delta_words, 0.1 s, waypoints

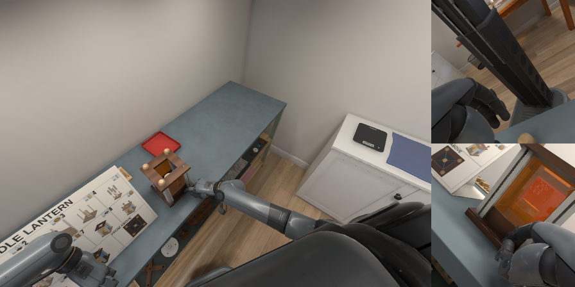R -84 795 359, -32 94 12, -87 -34 35, 0, tips 35 77 94, 29 110 121, 6 40 65, -13 37 60. L -369 729 30, 1 100 1, -90 1 43, 40, tips 17 -18 124, 26 -75 124, 6 -75 124, -13 -41 67. Base. Camera 800, 0 76 65, 100 0 0

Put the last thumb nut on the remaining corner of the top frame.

R right 3 down 9 tipnear 1 tipright 2t501500500i499489504m500499501r500500500 L left 1 down 4 near 1 tipaway 0 open 1t500500500i500500500m500500500r500500500 B500500500
